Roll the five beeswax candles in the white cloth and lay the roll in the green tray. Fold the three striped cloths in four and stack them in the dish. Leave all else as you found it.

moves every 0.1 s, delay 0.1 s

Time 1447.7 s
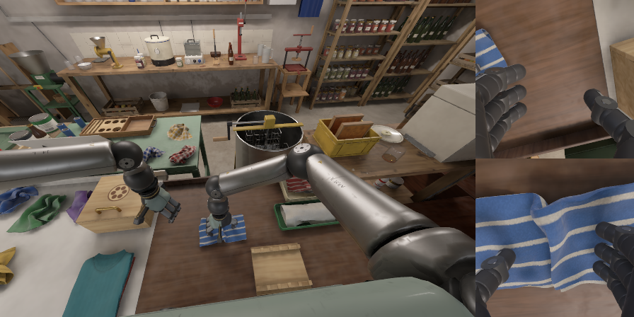C547 R482686318498600500401498488083t500449645i523549646m500549646r477549646e549579323 L429649320498600500403498526060t500540645i523463647m500463647r477462647e376548282

hold
hold
hold
R501500500
R501502500
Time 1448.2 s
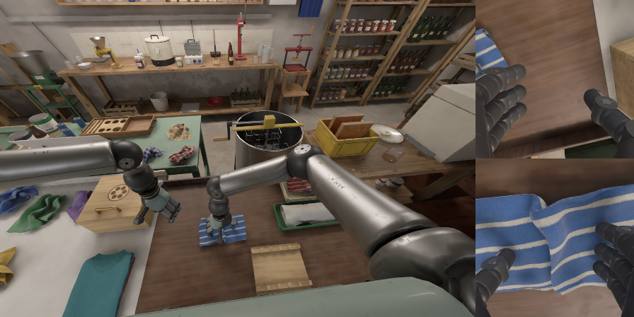C547 R482687318497600500401497488083t500449645i523549646m500549646r477549646e549580323 L429649320498600500403498526060t500540645i523463647m500463647r477462647e376548282

R501503499
R501503499
R501503499
R501504499
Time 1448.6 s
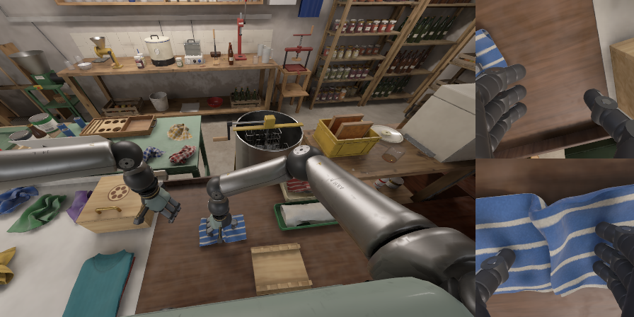C547 R482688319498600500401498488083t500449645i523549646m500549646r477549646e548580323 L429649320498600500403498526060t500540645i523463647m500463647r477462647e376548283

hold
Ri500501500r500501500
R502503499
Rt500502501i500501501 L501499499
hold
Rr500501501
hold
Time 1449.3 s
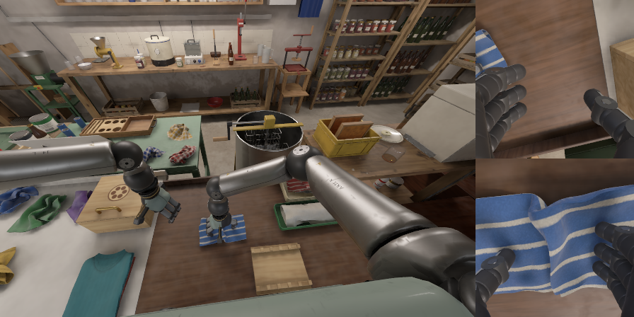C547 R482688319498600500401498488082t500449645i523549647m500549646r477549647e548580323 L429649320498600500403498526060t500540645i523463647m500463647r477462647e376548283

Ri500501500
Rt500502500r500501500
Rm500499500
Rt500506500i500498500m500497500r500498500
R501503499t500512500i500494500m500493500r500495500
R501503499500500501500t500519499i500491500m500490500r500491500
Rt500520499i500490500m500490500r500490500
Rt500518499i500491500m500492500r500491500
Rt500516498i500489499m500491499r500490499
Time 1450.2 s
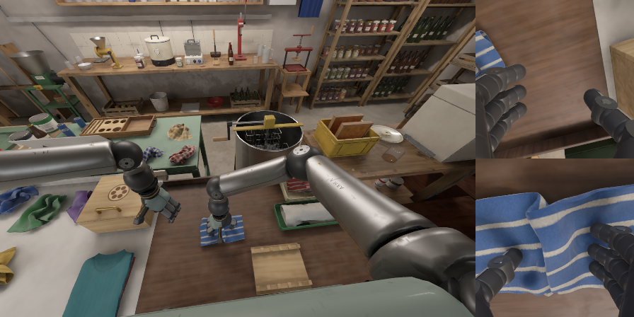C547 R482687319498600500401498488060t500462644i523541647m500539646r477542647e548580323 L429649320498600500403498526060t500540645i523463647m500463647r477462647e376548283

Rt500509499m500492499r500491499
R502503498500500501500t500505499r500494499
Rt500496500i500499500m500501500r500499500
Rt500492502i500502501m500503501r500502501
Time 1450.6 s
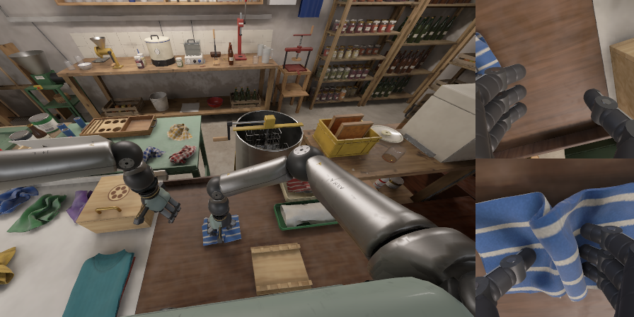C547 R482688319497600500401497488043t500472643i523533646m500532645r477534646e549580323 L429649320498600500403498526060t500540645i523463647m500463647r477462647e376548283

Rt500490502i500504501m500505501r500503501
R502502499500500501500t500492502i500502501m500502501r500501501
R502503499t500492502m500502501
R502504499t500494502i500498500m500498500r500497500
